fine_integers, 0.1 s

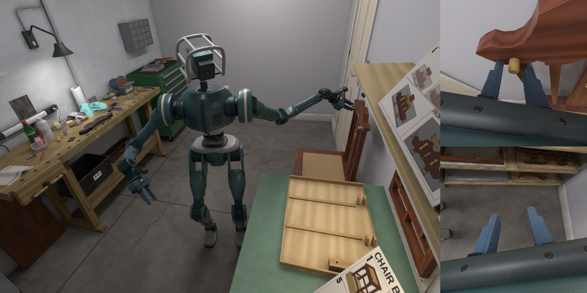R 451 -246 897, 34 56 -75, 93 -10 35, 41. L -245 864 1017, -11 85 -51, 85 -19 -50, 30. Base. Camera 1250 259 1713, -83 -14 -54, -11 99 -10
45116,-24615,89657,-19668,-19846,-10249,4067,-24523,86354,101732,-18381,-11035,-4917,3042,0,0,0

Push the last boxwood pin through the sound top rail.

45114,-24613,89652,-19668,-19846,-10248,4067,-24658,86394,101822,-18378,-11031,-4917,3042,18,-5,-2
